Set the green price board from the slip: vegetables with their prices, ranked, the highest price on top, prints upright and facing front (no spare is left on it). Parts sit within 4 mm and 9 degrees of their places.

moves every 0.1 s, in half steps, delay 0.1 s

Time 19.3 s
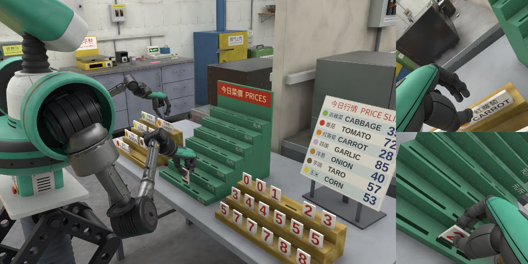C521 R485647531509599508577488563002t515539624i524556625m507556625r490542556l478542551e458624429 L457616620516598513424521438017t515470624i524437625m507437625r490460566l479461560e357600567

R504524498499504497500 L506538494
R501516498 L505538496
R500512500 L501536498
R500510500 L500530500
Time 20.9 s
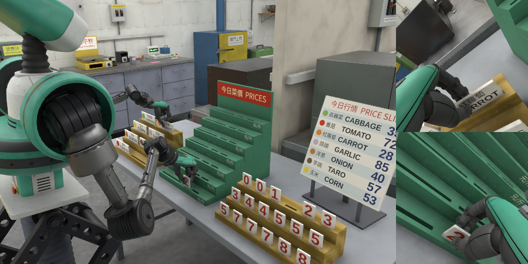C521 R485654530510599508578487561007t515536624i524558625m507559625r490543556l478542551e456625427 L459627619515598513424520438003t515464625i524446626m507446626r490460566l479461560e357603564

R516434477m500503500r500498506l500499504 L500482500t501488496i499503498m499504497r500500497l501500497
R533426455t500498500r500499504l501497504 L499460497t501488496i499504498
R550444430503500499500r500497504l501498505e532488445 L502440485502500501500i499505498m500505498r500500497l501499497
R563472412r500498503 L505434468r500500497
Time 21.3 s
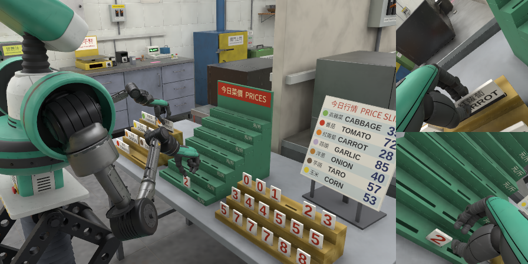C521 R489642526510599508578487561017t515531624i524563625m507563625r490541560l478540555e459624426 L459623619515598513424520438002t515462624i524446625m506445625r490460563l479461557e357602565

R570492404r500499503 L511452434503500499500m500506497r500500497l500500498
R571496402501500498500l500500502 L513478406504500498500r500500497l500500498
R571500402r500500502 L516502389505502499500
R570500404501500498500r500501501 L516510389r500499497l500499498
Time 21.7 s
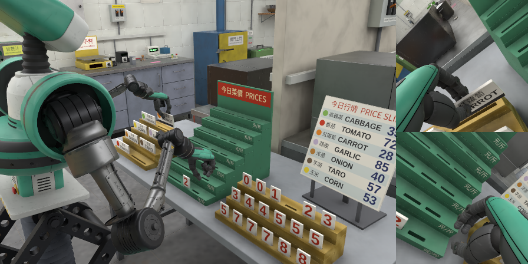C521 R503639507511599510578485561017t515531624i524563625m507563625r490539564l479539559e464620408 L461614607516598515424522438002t515462624i524446625m507446625r491460560l479460554e357602565

R570500404501500498500r500501501 L517516387502500501500
R571500402501500498500r500501501e508444407 L519518388500500504500
R571500402501500498500e505440412 L519518388499500506500r499499499l500499498
R571500402501500498500 L518518390496500507500
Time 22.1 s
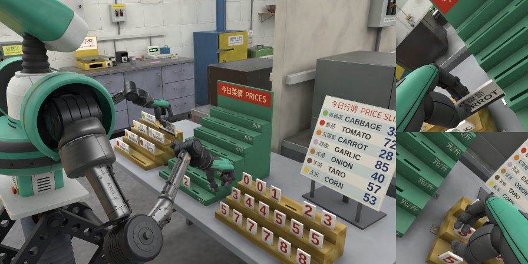C521 R517639488512599511578484561017t515531624i524563625m507563625r490540565l478539560e466611388 L464617584515597517424523439001t515462624i524446625m507446625r491459557l479459552e359608559

R568500403501500498500 L519522393495500509500
R570498404501500498500 L517528399494500510500r500499499
R570498404501500498500 L516546412494500510500
R571500402501500498500 L512566433495500509500e513518473
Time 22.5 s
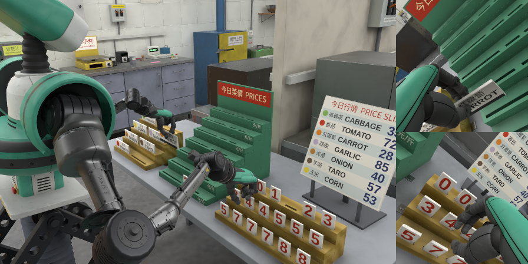C521 R532639468513598512577482561017t515531624i524563625m507563625r490540566l478539560e465599373 L468622562510598514423517438001t515462624i524446625m507446625r490458556l478458551e368613553

R568500403501500498500 L505584459
R567502405501500498500 L502588480
R565512408501500498500 L501578494
R561524415 L501558498
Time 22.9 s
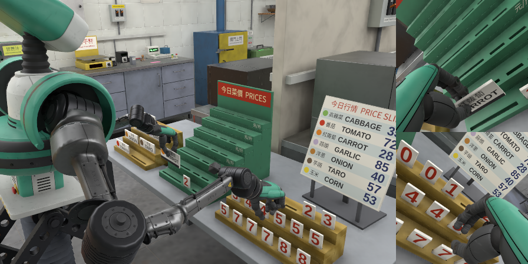C521 R546639449514598513577481561017t515531624i524563625m507563625r490540566l478539560e464590366 L470637552506599512423512438001t515462624i524446625m507446625r490458556l478458551e367617548

R543538442 L500532500
R523542469499500497500
R506530490
hold
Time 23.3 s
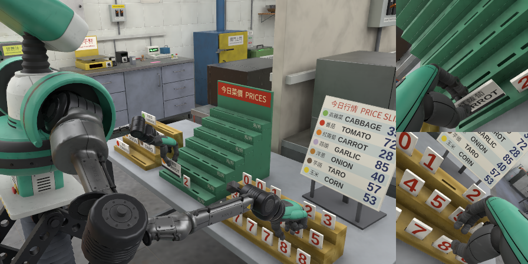C521 R556646436514598514576480561017t515531624i524563625m507563625r490540566l478539560e465586365 L470645552506599512423512438001t515462624i524446625m507446625r490458556l478458551e365618546

hold
L499500502
R500500500
L500500500
R500508500 L500502500
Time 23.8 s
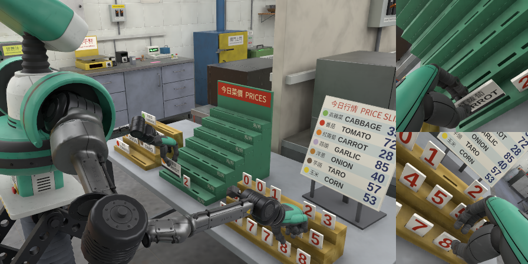C521 R556647436515598514576480561017t515531624i524563625m507563625r490540566l478539560e465587365 L470646552506599512423512438001t515462624i524446625m507446625r490458556l478458551e365618546

R499520502501500503500 L500510500501500503500
R499532502 L499516502
R499534502 L499518502
R497528501 L499518502
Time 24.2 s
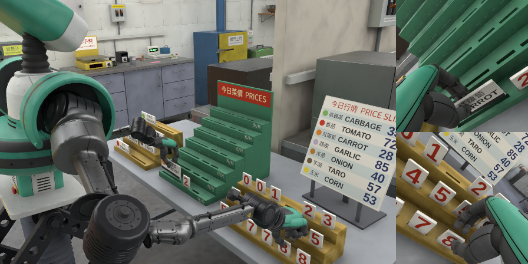C521 R556651436514598514577481561017t515531624i524563625m507563625r490540566l478539560e466588366 L470647552505599513422512438001t515462624i524446625m507446625r490458556l478458551e365618546

L500516500
L501512498
L502510497
L501510498498500499500
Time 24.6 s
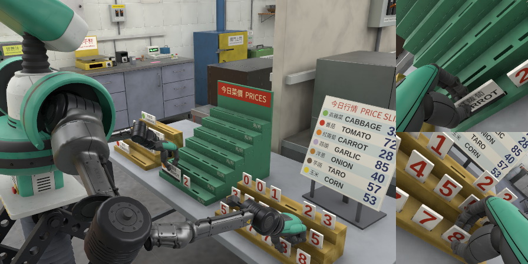C521 R556655436514598514577481561017t515531624i524563625m507563625r490540566l478539560e466589366 L470651552505599513422512438001t515462624i524446625m507446625r490458556l478458551e365619545

L498510503494500494500
L495508504492500493500
L496504502
hold
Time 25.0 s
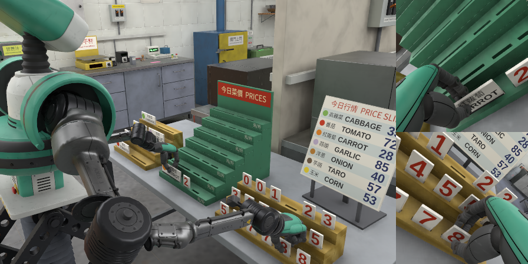C521 R556655436514598514577481561017t515531624i524563625m507563625r490540566l478539560e466589366 L470653552508599509423512438001t515462624i524446625m507446625r490458556l478458551e363619545

hold
hold
Rt500503500i499496500m500496500 L500504500t501495498i499502499m499503499
L499508502t499500500i500501500m500501500
Rt500503500i500496500m500496500 L500508500t500501500i500499500m500499500
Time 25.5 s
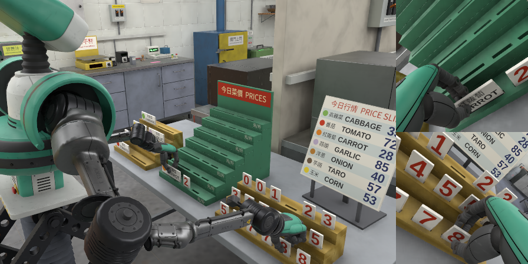C521 R556655436514598514577481561016t515532624i524562625m507562625r490540566l478539560e466589366 L470653553508599509423512438002t515463624i524446625m507446625r490458556l478458551e362619545

Rt500503500i500496500m500496500 L500504500t500501500i500498500m500498500
Ri500496500m500496500 Lt500502500i500497500m500497500
Rt499503500i500496500m500496500 L500496500t500502500i500497500m500497500
Rt499503500i500496500m500495500 L500478500t500505500i500494500m500493500r500500503l500501503
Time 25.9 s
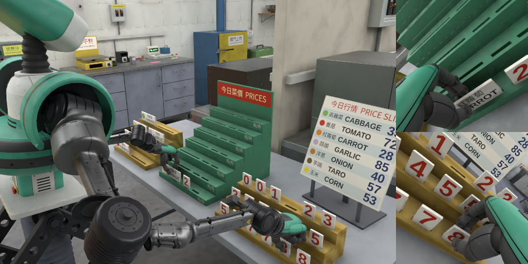C521 R556655436514598514577481561006t516535624i524557625m507557625r490540566l478539560e466589366 L470655553508599509423512438006t515465624i524444625m507444625r490458556l478458551e362619545

R500496500t500499500i500495500m500495500 L499456502t500504500r500501504e505490515
R500482500t500502499i500499499m500499499 L496430507i500496500r500502507l501502506e509486524
R500462500t501508498i499499499m499499499r500500499l501500498 L493412517l500501504
R500440500t501513496i499499499m499498498r500500497l501500497 L486412540r500500503l500500503
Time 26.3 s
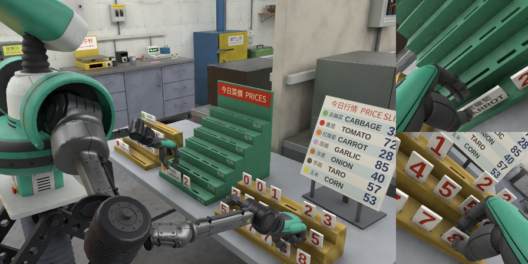C521 R556653436514598514577480561004t515534624i524553625m507553625r490540566l478539560e466588366 L469646553508599509423512438017t515469624i524438625m507437625r490459561l478460554e363618547

R497424505i499497499m499496498 L477424563501500498500r500500502l500500502
R482414522501500498500i499494498m500495498r500500497l501500497 L469446584r500500502
R469416542r500500497 L464466597501500498500r500500502
R454440563501500498500l500500498 L463476603m499500500l501500501
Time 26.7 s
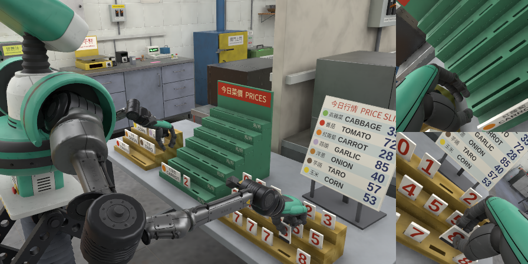C521 R555639438514598514576480561002t515538624i524555625m506554625r490540563l479539557e464586364 L465631565509599509423513438018t515470624i524437625m507437625r490460565l478460558e361613554

R444470581501500498500r500500497l500500498 L463480603501500498500r500500501
R436494590504500498500 L464480602
R435502592i499495498m499495497r500501497l500501498e509524519 L464480602504500498500e461462528
R435504592e515526525 L464480602
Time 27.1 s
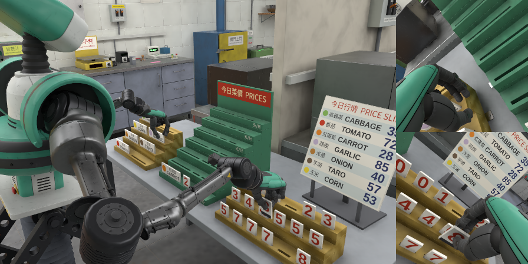C521 R544631453516598515576478561002t515537624i524554625m507554625r491540559l479539554e464589365 L457626586510599510423514438018t515470624i524437625m506437625r490460566l479460559e352607560

R435504592e520532533 L463480603502500497500
R435504592r499501499l500501499e519542543 L463480603
R435506592e518550552 L464480602501500498500
R435504592499500502500 L466478603
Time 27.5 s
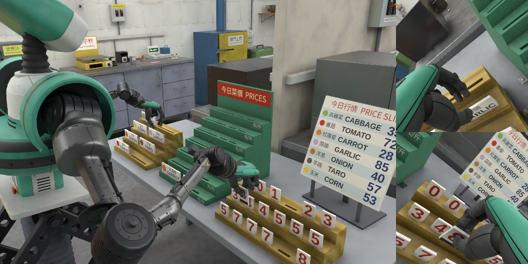C521 R530632471517597515576477560002t515537624i524554625m506554625r490541557l479541552e467596372 L450622607512599511423516438018t515470624i524437625m506437625r490460566l479460559e345599565

R433506591r500501499l500501499 L464480602502500497500
R435504592498500503500 L463478603
R435504592497500505500 L464482602
R435504592497500505500 L465486600503498499500
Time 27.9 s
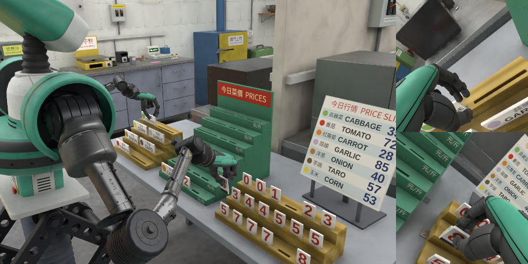C521 R516633490516598514577479560002t515537624i524554625m506554625r490542556l478542551e470608387 L442618628513598512423518438018t515470624i524437625m506437625r490460566l479460559e344594568

R437506593497500505500 L467494592504498498500
R438510591496498507500 L474510568
R441518586494498506500 L485522542
R450540570495500504500 L494520518
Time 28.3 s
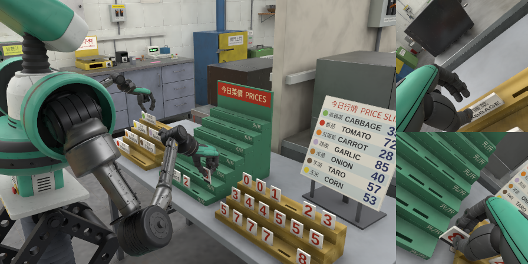C521 R503634509512599512578483561002t515537624i524554625m506554625r490542556l478542551e469618407 L435617647514598513424519438018t515470624i524437625m506437625r490460566l479460559e348591571

R461560551497500505500
R477566528e484510516
R491554511e491504499
R499532502
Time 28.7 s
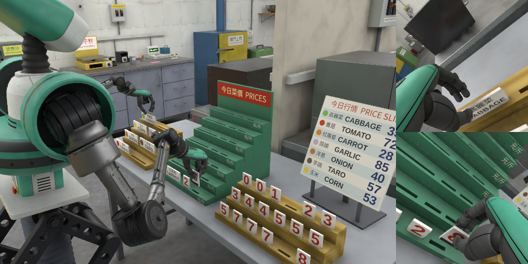C521 R494645520509599509578488561002t515537624i524554625m506554625r490542556l478542551e465622418 L435620649515598513424520438018t515470624i524437625m506437625r490460566l479460559e349591571

hold
hold
hold
hold
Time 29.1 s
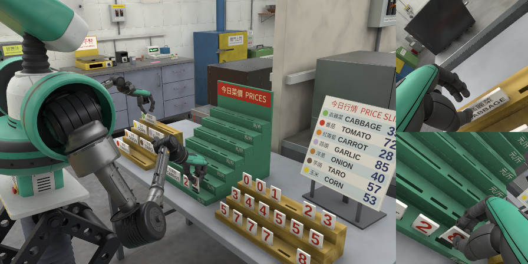C521 R494649520509599509578488561002t515537624i524554625m506554625r490542556l478542551e465622417 L435620649514598513424520438018t515470624i524437625m506437625r490460566l479460559e349591571

hold
R500502500
R500506500501498503500
R500506500501496503500
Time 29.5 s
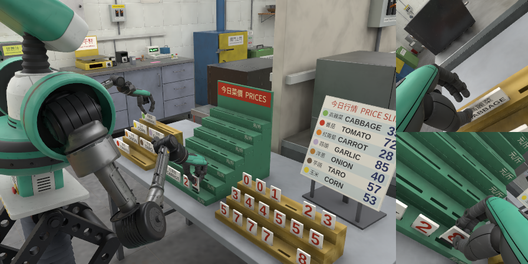C521 R494649520509599509578488561002t515537624i524554625m506554625r490542556l478542551e465622417 L435620649514598513424520438018t515470624i524437625m506437625r490460566l479460559e349591571

R502506501501496503500
R500508500501496503500t500510496m500496498r500501499
R500510500
R500510500
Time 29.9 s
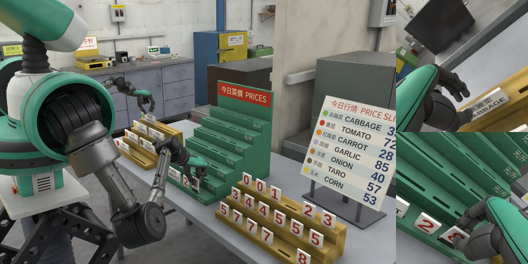C521 R494651521506599510576489564002t515537624i524554625m506554625r490542556l478542551e465622417 L435620649514598513424520438018t515470624i524437625m506437625r490460566l479460559e349591571

R500510500
hold
R500502500
hold
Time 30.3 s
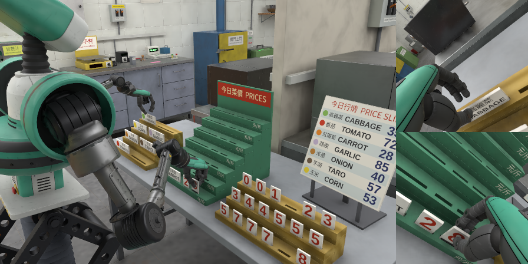C521 R494653521506599510576489564002t515537623i524554625m506554625r490543556l478542551e464622416 L435620649514598513424520438018t515470624i524437625m506437625r490460566l479460559e349591571

hold
R500506500t500505499i499498499m500498499
R500512500t500501500i500499500m500499500
R498512499t500499500i500501500m500501500
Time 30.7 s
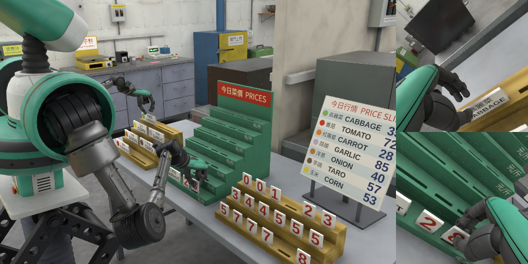C521 R494653521506599510576489564002t515537623i524554625m506554625r490543556l478542551e464622416 L435620649514598513424520438018t515470624i524437625m506437625r490460566l479460559e349591571

Rt500499500i500502500m500502500
Rt500498500i500503500m500503500
R501496498t500497500i500503500m500503500
R501480498t500495500i500506500m500507500r500498504l501498502
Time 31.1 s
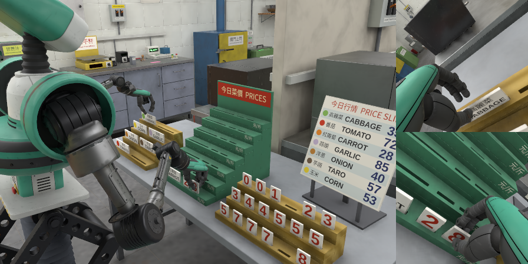C521 R494655521506599510576489564006t515535624i524556625m506556625r490543556l478542551e464622416 L435620649514598513424520438018t515470624i524437625m506437625r490460566l479460559e349591571

R506460494t500497500i500506500r500499503l500499502
R527444477501502498500r500498507l500498506
R551440453502502497500r500500504l500499504
R569448438503502495500r500500503
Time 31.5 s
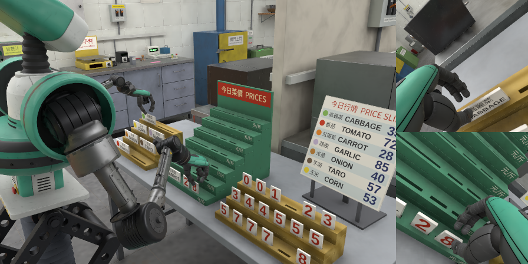C521 R496648519507599510576489563017t515531624i524563625m506563625r490541560l478540554e466621415 L435620649514598513424520438018t515470624i524437625m506437625r490460566l479460559e349591571

R576462429503502495500r500500502l501500502e531466435
R579468428503502495500
R580470426501502494500r500500502l500500502
R579476428501502494500r500500502
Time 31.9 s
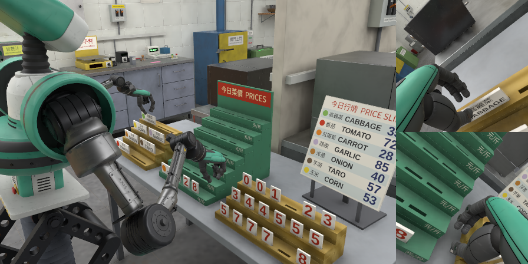C521 R512639505510599512577484562017t515531624i524563625m506563625r490541564l479539558e472615402 L435620649514598513424520438018t515470624i524437625m506437625r490460566l479460559e349591571

R574484432501502494500l500500501
R555502449r500499501
R535518467502500497500
R516520484
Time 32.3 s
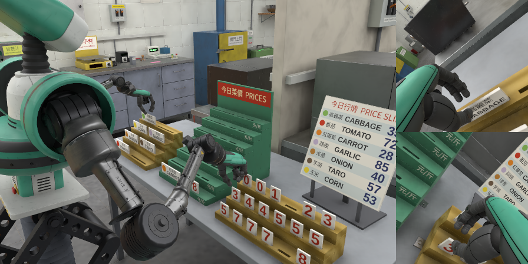C521 R526636492514598513577481561017t515531624i524563625m506563625r490541566l478539559e474607391 L435620649514598513424520438018t515470624i524437625m506437625r490460566l479460559e349591571

hold
hold
hold
hold
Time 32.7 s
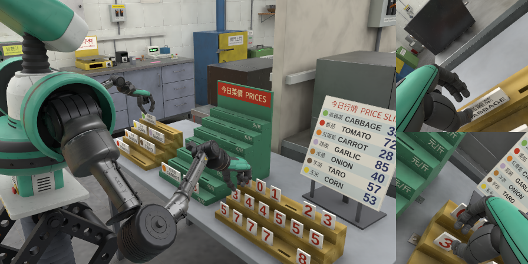C521 R529638490515598514576480561017t515531624i524563625m506563625r490540566l478539559e473607389 L435620649514598513424520438018t515470624i524437625m506437625r490460566l479460559e349591571

hold
hold
R499512502
R499526502499502502500t500501500i500498500m500498500
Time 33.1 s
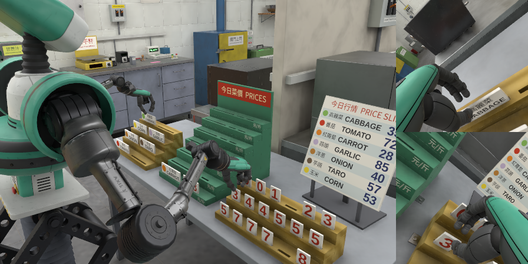C521 R529639490515598514576480561017t515531624i524563625m506563625r490540566l478539559e473607389 L435620649514598513424520438018t515470624i524437625m506437625r490460566l479460559e349591571

R500534500t500504500i500496500m500496500
R500532500i500496500m500496500
R498520499i500496500m500496500
Rt500503500i500496500m500496500
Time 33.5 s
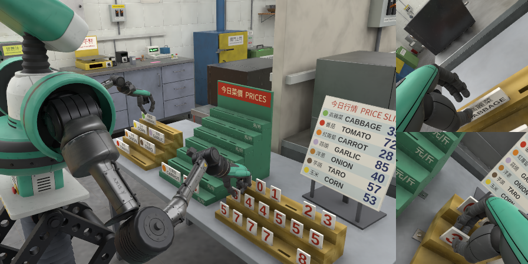C521 R528645491514598513577481561010t515534624i524559625m506559625r490540566l478539559e472609390 L435620649514598513424520438018t515470624i524437625m506437625r490460566l479460559e349591571

Ri500496500m500496500
Rt500503500i500495500m500495500
Rt500503500i500495500m500495500
R500496500t501500500i500497500m500499500
